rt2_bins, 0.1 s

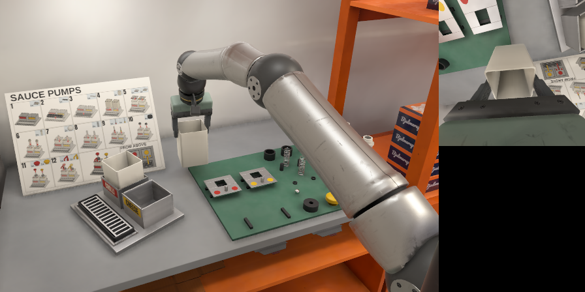R 793 87 953, 26 -3 -96, 12 99 0, 82. Camera -176 382 1458, 81 -32 -48, -37 -93 -1

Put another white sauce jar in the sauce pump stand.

0 122 135 143 128 129 133 89
